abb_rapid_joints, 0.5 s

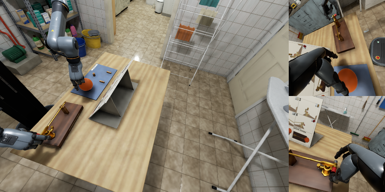R joints 16 25 -45 97 25 -50 40, 534 -10 893, -13 33 -94, 96 29 -3, 34, tips 17 12 124, 27 81 125, 6 44 75, -13 40 66. L joints 5 83 -40 127 58 -52 6, 395 313 932, -25 26 -93, -69 63 36, 70, tips 17 13 122, 29 -103 124, 6 -44 75, -13 -40 66. Torso joints 803. Base. Camera 978 66 1510, -27 56 -78, 81 57 13
T_ROB_R: MoveAbsJ [16.4,24.8,-44.6,96.7,24.7,-50.2,39.5], vmax, fine, tool0;
T_ROB_R: g_MoveTo 33.6;
T_ROB_R: Set_thumb [16.9,12.1,123.6];
T_ROB_R: Set_index [26.6,80.6,125.0];
T_ROB_R: Set_middle [5.6,43.9,74.7];
T_ROB_R: Set_ring [-13.1,40.5,66.3];
T_ROB_L: MoveAbsJ [4.7,82.6,-39.9,126.7,57.5,-51.6,5.8], vmax, fine, tool0;
T_ROB_L: g_MoveTo 70.0;
T_ROB_L: Set_thumb [16.6,12.9,121.9];
T_ROB_L: Set_index [28.8,-103.5,124.4];
T_ROB_L: Set_middle [5.6,-43.9,74.7];
T_ROB_L: Set_ring [-13.1,-40.4,66.3];
Set_torso [803.1];
Set_base [0.0,0.0,0.0];

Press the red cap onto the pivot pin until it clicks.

T_ROB_R: MoveAbsJ [16.4,24.8,-44.6,96.6,24.8,-50.1,39.4], vmax, fine, tool0;
T_ROB_R: g_MoveTo 34.0;
T_ROB_R: Set_thumb [16.3,11.4,123.4];
T_ROB_R: Set_index [26.3,81.0,124.7];
T_ROB_R: Set_middle [5.6,43.9,74.0];
T_ROB_R: Set_ring [-13.2,40.5,66.7];
T_ROB_L: MoveAbsJ [3.5,82.2,-39.9,124.0,59.0,-50.4,6.8], vmax, fine, tool0;
T_ROB_L: g_MoveTo 70.1;
T_ROB_L: Set_thumb [16.7,12.9,121.9];
T_ROB_L: Set_index [29.3,-105.4,124.3];
T_ROB_L: Set_middle [5.6,-43.9,74.8];
T_ROB_L: Set_ring [-13.4,-40.7,65.5];
Set_base [-0.1,0.0,0.0];
